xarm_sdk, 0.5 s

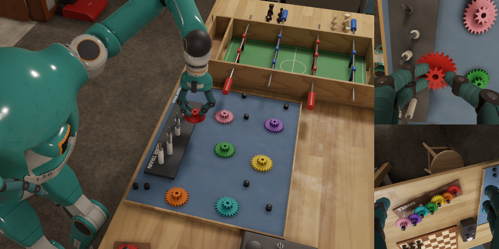R 334 -250 251, 16 23 -96, -17 96 20, 126, tips 0 -75 146, 12 74 147, -12 74 147. L 386 345 107, 0 -1 -100, 94 33 -1, 19, tips 0 19 146, 12 -18 147, -12 -18 147. Base. Camera 855 -462 952, -38 61 -70, 85 53 0
right.set_servo_cartesian([333.5, -250.2, 250.6, 168.0, 11.3, -172.4])
right.set_gripper_position(850)
right.move_thumb(0.0, -74.9, 145.6)
right.move_index(11.5, 73.6, 146.7)
right.move_middle(-11.5, 73.6, 146.7)
left.set_servo_cartesian([386.1, 345.3, 107.1, -179.6, 0.4, 109.5])
left.set_gripper_position(131)
left.move_thumb(0.0, 18.7, 145.5)
left.move_index(11.5, -17.9, 146.6)
left.move_middle(-11.5, -17.6, 147.1)
base.move(0.0, 0.0, 0.0)

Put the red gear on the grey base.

right.set_servo_cartesian([333.5, -250.3, 250.6, 168.1, 11.3, -172.4])
left.set_servo_cartesian([308.3, 407.7, 102.5, -179.3, 0.2, 107.0])
left.set_gripper_position(31)
left.move_thumb(0.0, 13.2, 144.0)
left.move_index(11.5, -14.1, 145.6)
left.move_middle(-11.5, -12.4, 145.6)
